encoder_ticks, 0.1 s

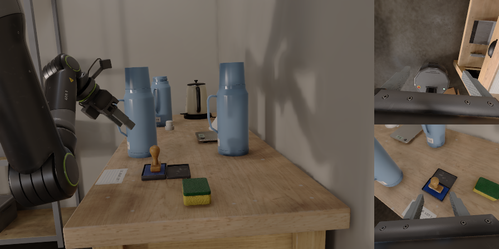R joints 2 10 130 -27 -102 43, 433 -383 176, 42 -57 -71, -80 -59 -1, 54. L joints 52 -18 60 -7 -110 23, 599 -18 159, 0 0 -100, 0 -100 0, 110. Torso joints 871. Camera -381 -521 315, 98 -4 -18, -5 -100 -5
2069,2159,3529,1743,885,2542,54,2638,1844,2730,1970,799,2307,110,871

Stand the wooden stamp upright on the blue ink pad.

2071,2157,3538,1738,874,2535,54,2638,1843,2730,1970,799,2307,110,871
